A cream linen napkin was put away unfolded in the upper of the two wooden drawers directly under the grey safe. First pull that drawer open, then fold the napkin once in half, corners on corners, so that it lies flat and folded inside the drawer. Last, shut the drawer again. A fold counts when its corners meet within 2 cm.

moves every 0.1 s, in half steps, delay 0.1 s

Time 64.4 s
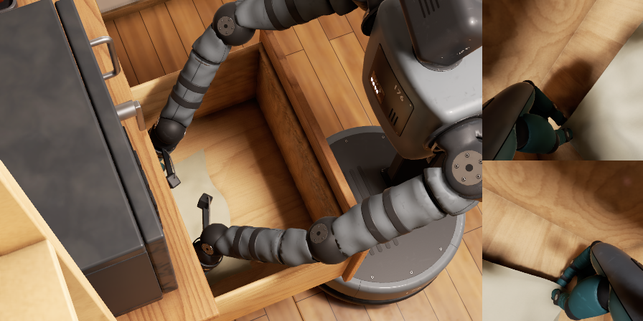C568 R457918406524597504404524484000t516540623i516554624m507545563r490543556l478542551e502819446 L480918348527596488595475517000t514459625i516445627m506455563r490457556l478458551e542824344

Rt500505498i501496498m500500502r500499502l501499501 Lt502492497i502513496m500500502r499501502l500501501
Rt499493501i499506501m499499507r500498506l501498505 Lt499506499i497498498m500501507r500501504l501501503
Rt499486501i499514501l501498507 Lt498515499i493487499m500501507r500503507l501502507
Rt499485501i498515501m500499508r500499507l500499503 Lt501516500i496484499m500500506r500502508l500501504
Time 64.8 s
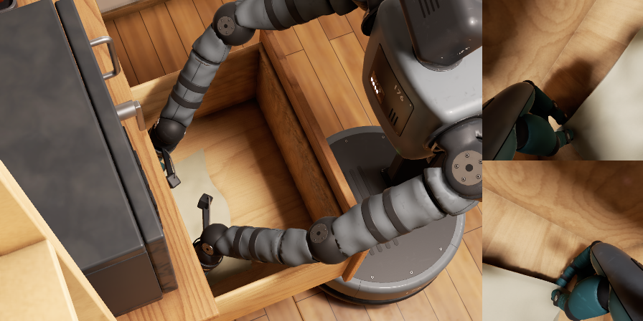C568 R457918407524597504404524484000t516537623i516557624m506544567r490541560l478540554e502819446 L480918348527595487595475517000t514462624i518446626m506456567r490458559l479460553e542824344

Ri499509501m500500505l500500502 Lm500500502r500501505
Rt500496500m500500503r500499503l500500502 Lt500505500i499495500m500500502r500500502l500500502
Rm500500502r500500501 Lt500501500m500500502r500500501l501501503
R504498499 Lm500500502r500500501
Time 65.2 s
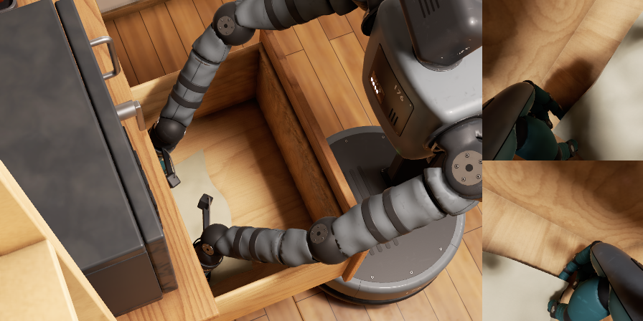C568 R457918407524597504404524484017t515524624i515570626m506543573r490540566l478540558e502819446 L480918348527596487595476517017t515476624i515431626m506456572r490460565l478461558e542824344

Lm500500502
R504496499l501499501 L502494502
R500484498501500504500 L500480500499500504500
R498470498499500506500t500502501i500498500 L502468498499500506500i500501500
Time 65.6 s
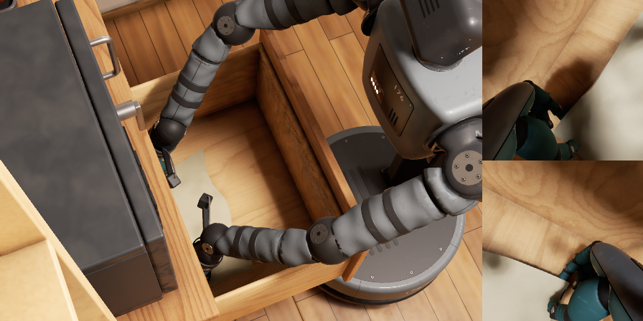C568 R457917407524597504404524484017t515524624i515570626m506543574r490540566l479539559e502819446 L480917348526596487596476517017t515476624i515431626m506456574r490460566l479461559e542824343

R508466501499500504500t500504500i500495499m500501499l500500499 L510466501t500495499i500505499
R519470508501500504500t500501500i500497500m500501500l500501500 L523470507501500504500t500498500i500503500
R536474513500500502500t500502499i500497499l500501500e493476535 L542474515i500502500e508478455
R553480519t501506499i501494499m500500499r500500499l500500499e496478543 L557480523502498500500t500495499i500505499m500500499r500500499l500499499e511482458
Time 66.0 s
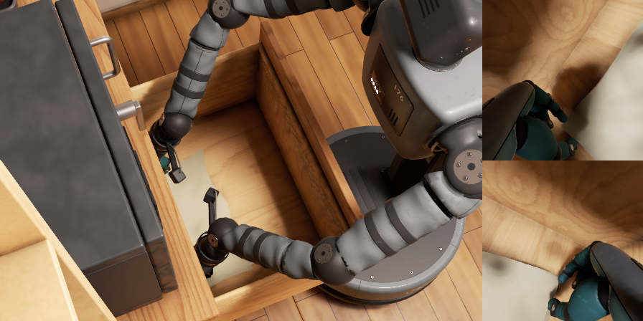C568 R459911407520598503403520484013t515527624i515566625m507544574r490540566l479539559e500815452 L483911349523597487596480517013t515473624i515434625m506456574r490460566l479461559e543820334

R564488524500498498500t500501500i500499500m500500501r500500501l500499500e502486544 L564490530508494499500t500497500i500503500m500500501r499500500l500499500e517494463
R568496525501494496500t500502500i500497500m500500499r500500499 L569500533512492498500i500503499m499500500r500500499
R568504525501492496500t499499501i499501501m500500501r500500501 L571508535516490498500t500501501i500500501m500500501r500500501l500500501
R568512525501490496500 L567510536518490500500t500501500i499500500
